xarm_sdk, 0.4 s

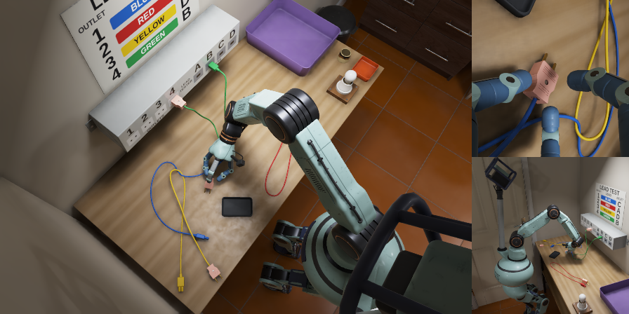R 434 -97 826, 12 71 -70, 88 25 40, 37, tips 0 -28 146, 23 13 145, -23 13 145. Base. Camera 267 280 1978, 9 -38 -92, -94 -33 4
arm.set_servo_cartesian([433.8, -97.1, 826.2, 150.0, -36.2, 124.9])
arm.set_gripper_position(224)
arm.move_thumb(0.0, -27.9, 145.5)
arm.move_index(22.9, 13.0, 145.1)
arm.move_middle(-22.5, 13.1, 145.4)
base.move(0.0, 0.0, 0.0)

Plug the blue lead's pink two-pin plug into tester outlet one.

arm.set_servo_cartesian([436.2, -87.7, 813.1, 150.1, -36.3, 125.4])
arm.move_thumb(0.0, -23.2, 146.9)
arm.move_index(21.1, 11.8, 146.5)
arm.move_middle(-20.7, 11.9, 146.7)
